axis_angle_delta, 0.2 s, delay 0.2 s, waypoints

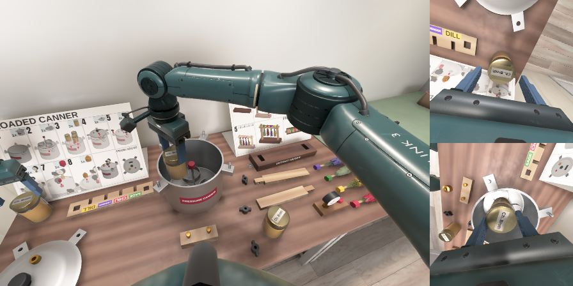R 472 92 230, 0 0 -100, 70 71 0, 60. L 433 564 113, -1 0 -100, -34 94 0, 82. Base. Camera 114 -5 573, 75 -4 -65, -6 -100 0

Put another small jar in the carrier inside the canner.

right position: 0.0 0.0 -7.0; rotation: -0.92 -0.37 0.13 0.1; gripper: 5.0
left position: 0.0 0.0 -2.2; rotation: 0.23 -0.31 -0.92 0.6; gripper: 3.8
